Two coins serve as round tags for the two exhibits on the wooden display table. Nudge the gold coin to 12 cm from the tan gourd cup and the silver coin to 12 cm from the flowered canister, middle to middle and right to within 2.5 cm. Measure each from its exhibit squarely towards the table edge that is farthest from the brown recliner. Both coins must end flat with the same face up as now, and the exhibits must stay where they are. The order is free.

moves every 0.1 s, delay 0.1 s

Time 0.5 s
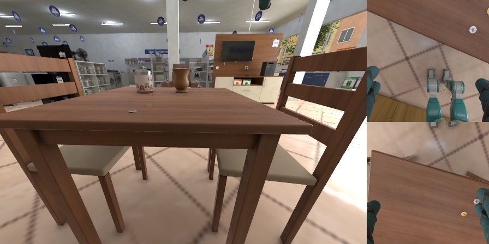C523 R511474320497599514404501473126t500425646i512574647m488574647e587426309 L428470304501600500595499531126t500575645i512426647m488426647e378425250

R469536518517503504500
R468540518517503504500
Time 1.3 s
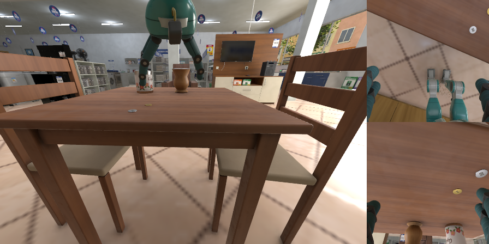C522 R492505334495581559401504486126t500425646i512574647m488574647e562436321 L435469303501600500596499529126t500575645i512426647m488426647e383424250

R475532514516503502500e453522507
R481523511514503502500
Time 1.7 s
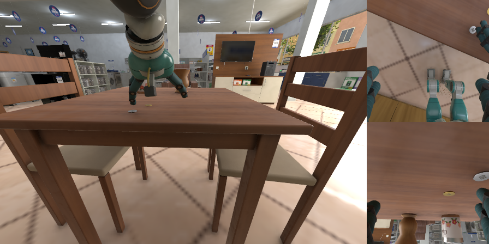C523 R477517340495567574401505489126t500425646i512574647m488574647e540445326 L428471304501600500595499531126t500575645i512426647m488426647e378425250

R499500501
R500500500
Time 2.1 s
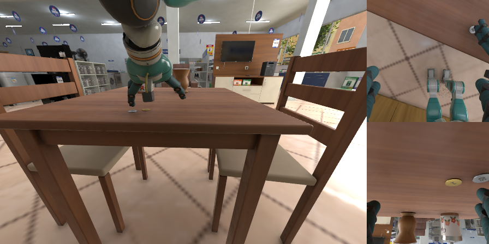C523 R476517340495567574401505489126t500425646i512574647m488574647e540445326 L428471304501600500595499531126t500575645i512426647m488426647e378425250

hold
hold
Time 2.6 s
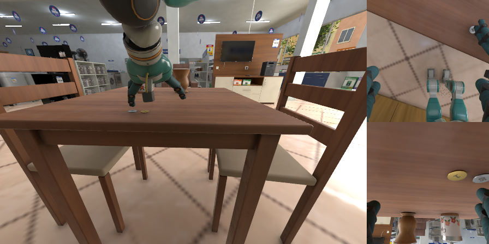C523 R476517340495567574401505489126t500425646i512574647m488574647e539445326 L428471304501600500595499531126t500575645i512426647m488426647e378425250

R497511500
R498512500
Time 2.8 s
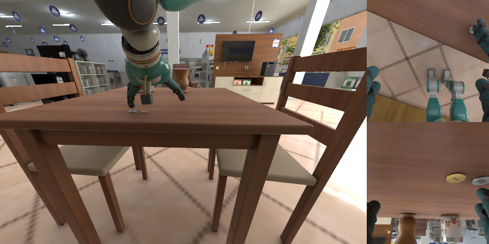C523 R476519341495567574401505490126t500425646i512574647m488574647e538447326 L428471304501600500595499531126t500575645i512426647m488426647e378425250

R497509503
R495506509
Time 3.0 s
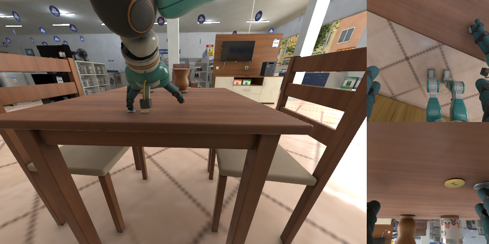C523 R475520341494566575401503490126t500425646i512578645m488574647e538448326 L429470303501600501595499531126t500575645i512426647m488426647e378425250

R490504517i500495502
R486502524i500494503
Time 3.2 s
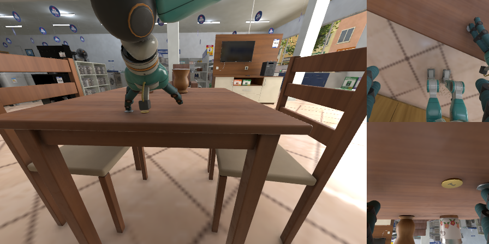C522 R472521344494567574401503490126t500425646i512579645m488574647e537449327 L428471304501600500595499531126t500575645i512426647m488426647e378425250

R483503531i500493503
R481503537i500492503
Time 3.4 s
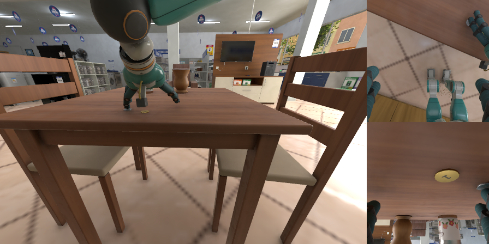C523 R469520350494567574401503490126t500425646i512577645m488574647e536449327 L428471304501600500595499531126t500575645i512426647m488426647e378425250

R482503540
R483503541i500492503
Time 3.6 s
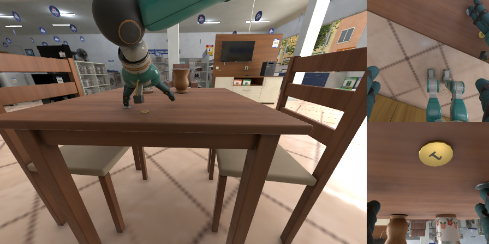C522 R466520357494567574401503490126t500425646i512576646m488574647e535451327 L428471304501600500595499531126t500575645i512426647m488426647e378425250

R485503542
R487503543
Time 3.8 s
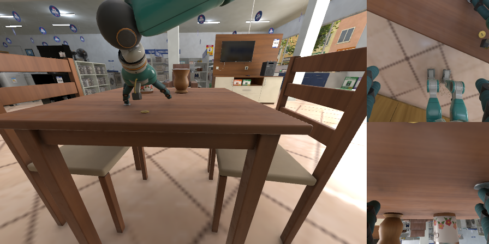C523 R462520365495567574401503490126t500425646i512575646m488574647e533453327 L428471304501600500595499531126t500575645i512426647m488426647e378425250

R490503544
R492503544i500494502
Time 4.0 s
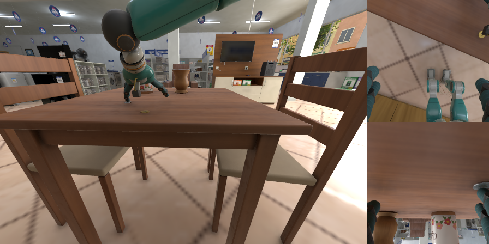C523 R459520377495567574401503490126t500425646i512574647m488574647e531455326 L428471304501600500595499531126t500575645i512426647m488426647e378425250

R494503544501500499500
R496503544
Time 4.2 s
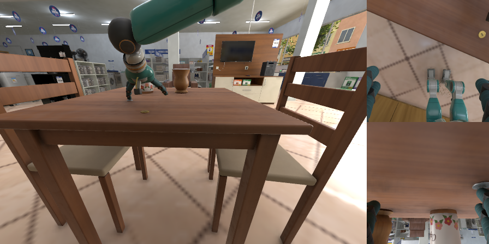C523 R458520384495567574401503490126t500425646i512573647m488574647e529457326 L428471304501600500595499531126t500575645i512426647m488426647e378425250

R497503540i500496502
R499503535
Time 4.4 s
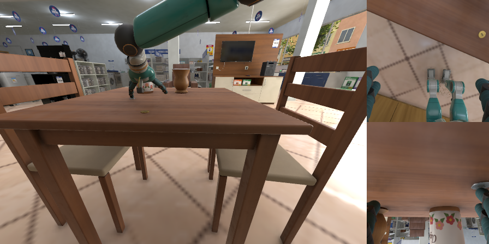C523 R457521393495567574401503490126t500425646i512572647m488574647e526460326 L428471304501600500595499531126t500575645i512426647m488426647e378425250

R501503527
R501502519
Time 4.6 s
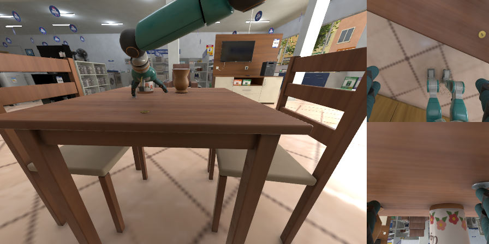C523 R457521400495567574401503490126t500425646i512573647m488574647e524462325 L428471304501600500595499531126t500575645i512426647m488426647e378425250

R501496510i500497501
R501489504
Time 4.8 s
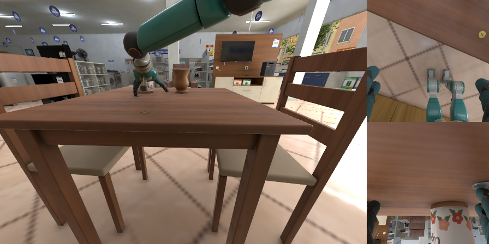C523 R457520403495567574401504490126t500425646i512571648m488574647e523463325 L428471304501600500595499531126t500575645i512426647m488426647e378425250

R500488501501500499500i500500499
R500494500i500503499
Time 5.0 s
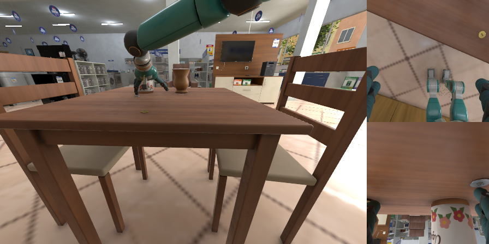C523 R457518403495567574401504490126t500425646i512570648m488574647e524461325 L428471304501600500595499531126t500575645i512426647m488426647e378425250

hold
Ri500503499
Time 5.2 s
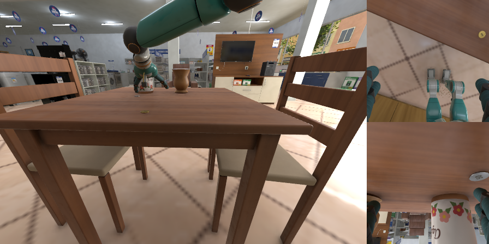C523 R457517403496567574401504490126t500425646i512573647m488574647e524461325 L428471304501600500595499531126t500575645i512426647m488426647e378425250

R500500499
R501497491498505500500 L494498496
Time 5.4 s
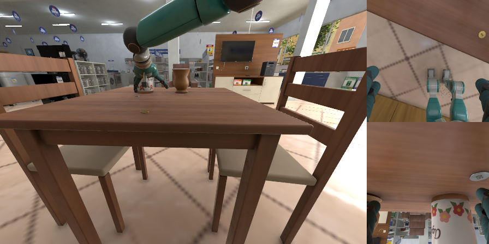C523 R457517403496567574401505490126t500425646i512573647m488574647e524461325 L428471304501600500595499531126t500575645i512426647m488426647e378425250

R503494482495513499500 L486496491
R503491471492519500500 L478494487
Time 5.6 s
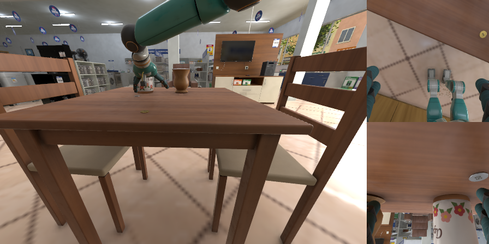C523 R458516399502569572400505498126t500425646i512574647m488574647e522460324 L426470302501600500595499531126t500575645i512426647m488426647e376426248

R504490463491523500500 L474493485
R505491458490525501500 L477494486
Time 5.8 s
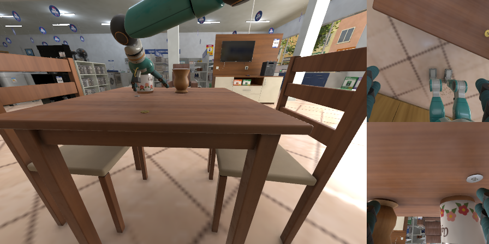C523 R460514389516575564402505519126t500425646i512574647m488574647e518458323 L419468298501600501595499531126t500575645i512426647m488426647e373427243

R505492456490526502500e484489491 L483495489
R504494454490525503500 L490497494
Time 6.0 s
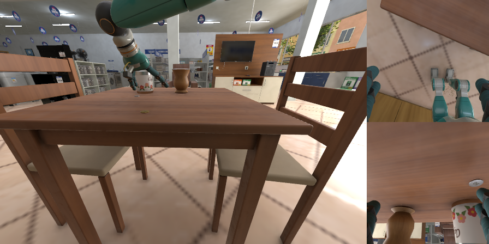C523 R460513381524579557406505532126t500425646i512574647m488574647e515456321 L416467296501600501595499531126t500575645i512426647m488426647e371428240

R504495454491525503500
R503496455491526504500
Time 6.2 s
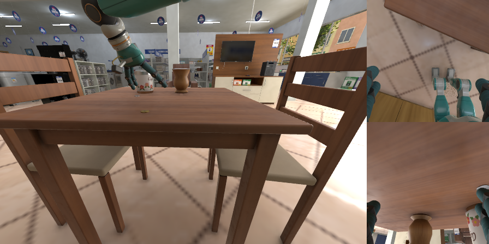C522 R469510370532583546413506550126t500425646i512574647m488574647e520454318 L422466295501600501596499529126t500575645i512426647m488426647e376427239

R502497456491526505500 L500500500
R501499456491525506500
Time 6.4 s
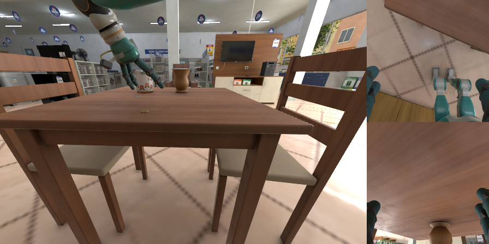C522 R469509358537588531427506568126t500425646i512574647m488574647e518454317 L421466295501600500596499529126t500575645i512426647m488426647e376427239

R501500457492525507500e502495501
R501500458492525507500e505486500 Le501498499
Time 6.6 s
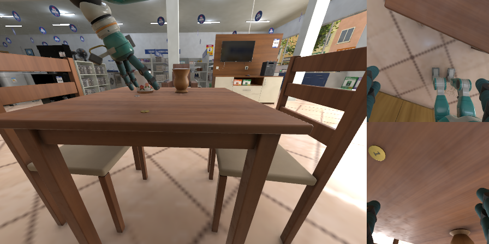C522 R469510348537591519441507580126t500425646i512574647m488574647e519453317 L422466295501600500596499529126t500575645i512426647m488426647e376427239

R500501459493525508500e508487502 Le501496499
R499501460494525509500e512493506
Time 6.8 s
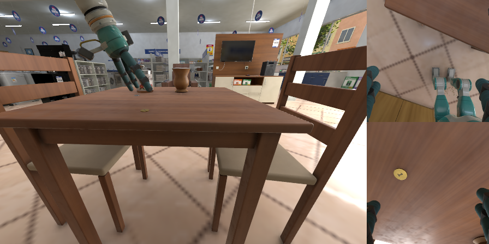C522 R469509341535593511452507587126t500425646i512574647m488574647e521449318 L421465295501600501596499529126t500575645i512426647m488426647e376425239

R499504461495526509500
R498504463495526509500
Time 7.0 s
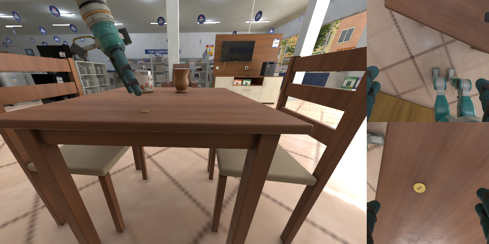C522 R468510331528596500473508596126t500425646i512574647m488574647e524450319 L421466295501600500596499529126t500575645i512426647m488426647e376426239

R498505464496525510500
R498506466497525510500
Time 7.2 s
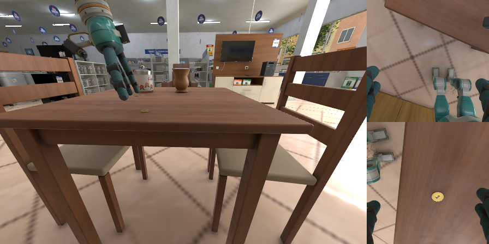C522 R467511325523597495486508599126t500425646i512574647m488574647e528451321 L421465295501600500596499529126t500575645i512426647m488426647e376426239

R497506469498525510500
R495506474499525510500
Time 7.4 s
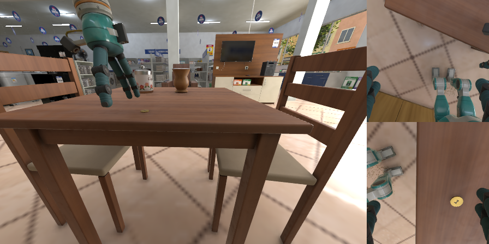C522 R466512316512599490508509599126t500425646i512574647m488574647e533452323 L421465295501600500596499529126t500575645i512426647m488426647e376426239

R495506479500525510500
R495505485500522509500
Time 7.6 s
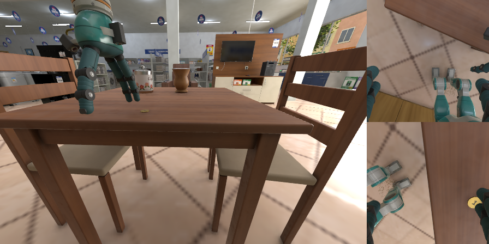C522 R465513313505599489521509597126t500425646i512574647m488574647e536453324 L421465295501600500596499529126t500575645i512426647m488426647e376426239

R495504490501517507500
R497503495501510504500
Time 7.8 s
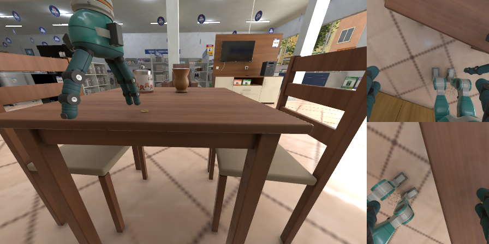C522 R464514310497600491535510593126t500425646i512574647m488574647e539454324 L421465295501600500596499529126t500575645i512426647m488426647e376426239

R499501498500504501500
R500500500
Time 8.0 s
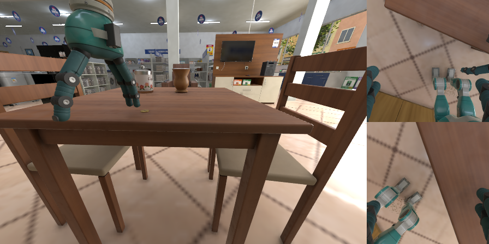C522 R463514310496599491537510593126t500425646i512574647m488574647e539454325 L421465295501600500596499529126t500575645i512426647m488426647e376426239

hold
R500501500
R503507499
